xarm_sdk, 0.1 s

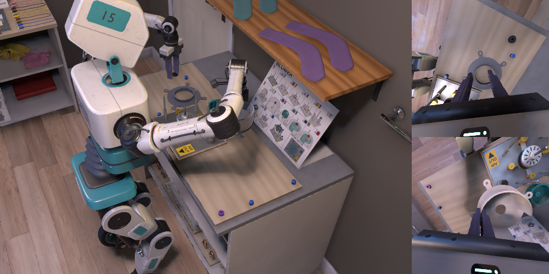R 459 -187 1022, 0 0 -100, 54 84 0, 4. L 426 330 946, 0 0 -100, 85 53 0, 45. Base. Camera -227 -1247 2142, 34 64 -69, 89 -46 0
right.set_servo_cartesian([458.9, -186.5, 1022.1, -179.8, 0.0, 147.5])
right.set_gripper_position(26)
left.set_servo_cartesian([425.7, 330.0, 946.1, 179.8, -0.1, 121.8])
left.set_gripper_position(301)
base.move(0.0, 0.0, 0.0)

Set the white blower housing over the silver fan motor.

right.set_servo_cartesian([458.2, -166.4, 1038.2, -180.1, 0.1, 156.7])
right.set_gripper_position(0)
left.set_servo_cartesian([425.7, 330.0, 946.0, 179.8, 0.0, 121.8])
base.move(-0.2, 0.1, 0.0)
